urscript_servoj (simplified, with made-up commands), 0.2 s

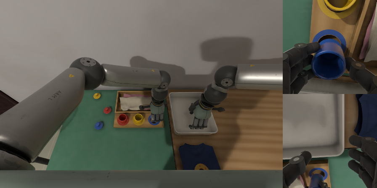R joints 97 55 -123 121 -64 -10 -28, 410 -277 173, 0 2 -100, -100 -1 0, 59, tips 0 -39 145, 23 38 147, 0 38 146, -23 37 146. L joints 78 -7 -111 70 -68 -6 -6, 474 -86 93, 0 1 -100, 99 10 0, 46, tips 0 31 145, 23 -24 146, 0 -33 147, -23 -24 146. Torso joints 883. Base. Camera 129 -4 799, 58 0 -82, 0 -100 0
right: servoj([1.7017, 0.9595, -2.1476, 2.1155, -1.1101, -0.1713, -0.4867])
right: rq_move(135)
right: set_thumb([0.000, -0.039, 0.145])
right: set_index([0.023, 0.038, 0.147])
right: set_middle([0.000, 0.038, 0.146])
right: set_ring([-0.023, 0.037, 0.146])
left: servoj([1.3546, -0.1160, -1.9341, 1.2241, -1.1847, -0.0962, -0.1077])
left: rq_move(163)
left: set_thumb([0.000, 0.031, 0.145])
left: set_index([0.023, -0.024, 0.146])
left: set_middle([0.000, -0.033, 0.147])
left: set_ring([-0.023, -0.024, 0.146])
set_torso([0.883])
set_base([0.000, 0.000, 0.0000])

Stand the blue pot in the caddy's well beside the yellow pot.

right: servoj([1.7015, 0.9601, -2.1477, 2.1149, -1.1096, -0.1711, -0.4877])
right: set_ring([-0.023, 0.038, 0.146])
left: servoj([1.3537, -0.1145, -1.9347, 1.2261, -1.1809, -0.1005, -0.1071])
left: rq_move(192)
left: set_thumb([0.000, 0.018, 0.142])
left: set_index([0.023, -0.021, 0.145])
left: set_middle([0.000, -0.019, 0.145])
left: set_ring([-0.023, -0.020, 0.145])
